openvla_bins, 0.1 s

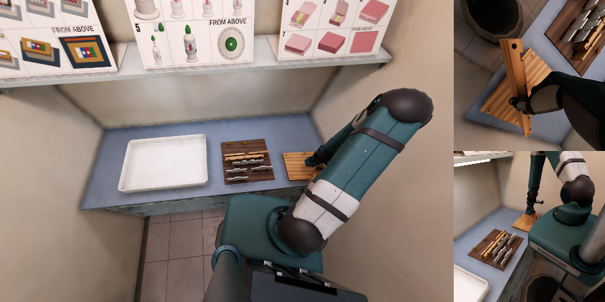R 520 75 894, 76 17 63, -65 15 74, 0, tips 45 36 122, 18 27 104, 5 36 70. Base. Camera 963, 0 -48 -88

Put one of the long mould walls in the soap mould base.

128 128 128 132 131 126 0 128 128 128 128 128 128 128 128 128 128 128 128
